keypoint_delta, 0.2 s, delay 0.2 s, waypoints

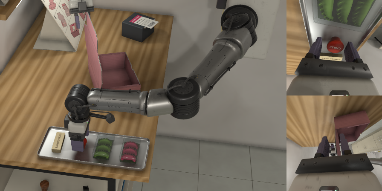R -195 951 1709, 14 89 -43, 96 -3 26, 32. L -156 1089 1174, 0 100 0, -12 0 -99, 66. Base. Camera 1123, 3 60 80, 100 -5 0

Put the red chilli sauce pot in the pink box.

R500500500 L500509500500499499500499499 B500500500
